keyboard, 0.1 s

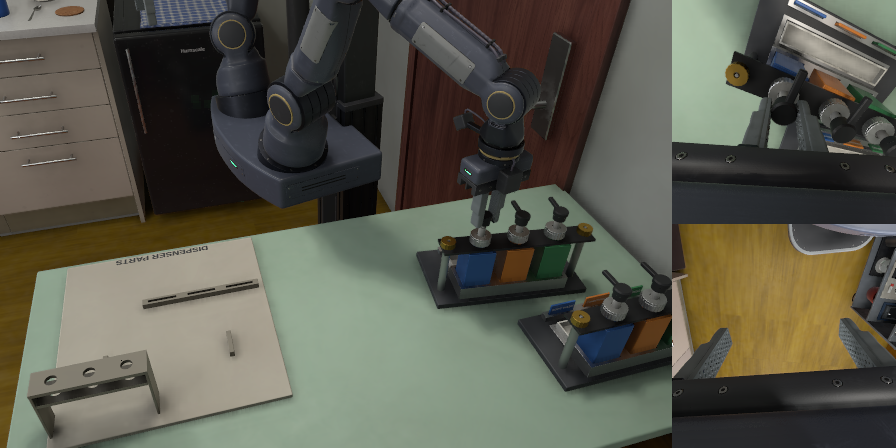R -461 471 1425, 0 100 0, 47 0 -88, 110. L 259 600 781, 0 100 -1, 89 0 45, 24. Base. Camera 775, 0 62 78, 100 -1 0

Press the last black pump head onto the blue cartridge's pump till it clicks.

L> f3 x24
